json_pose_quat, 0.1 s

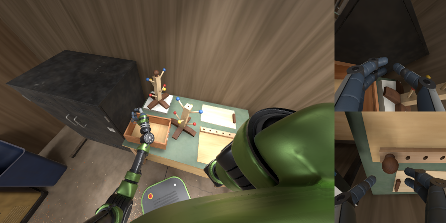R 220 -733 111, 37 -20 -91, 48 88 0, 55, tips 0 -37 145, 12 36 146, -12 36 147. L 639 16 227, 93 31 -21, 36 -59 72, 10, tips 0 14 145, 12 -13 147, -12 -14 147. Camera 101 -29 882, 56 -21 -80, -36 -93 0
{"right": {"position": [0.220, -0.733, 0.111], "rotation": [0.208, 0.241, 0.947, -0.054], "gripper": 0.055, "thumb": [0.000, -0.037, 0.145], "index": [0.012, 0.036, 0.146], "middle": [-0.012, 0.036, 0.147]}, "left": {"position": [0.639, 0.016, 0.227], "rotation": [0.158, 0.653, 0.424, 0.607], "gripper": 0.010, "thumb": [0.000, 0.014, 0.145], "index": [0.012, -0.013, 0.147], "middle": [-0.012, -0.014, 0.147]}}

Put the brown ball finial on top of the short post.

{"right": {"position": [0.220, -0.733, 0.109], "rotation": [0.210, 0.244, 0.945, -0.055], "gripper": 0.056, "thumb": [0.000, -0.036, 0.145], "index": [0.012, 0.035, 0.146]}, "left": {"rotation": [0.158, 0.652, 0.424, 0.608], "gripper": 0.011, "index": [0.012, -0.013, 0.146]}}
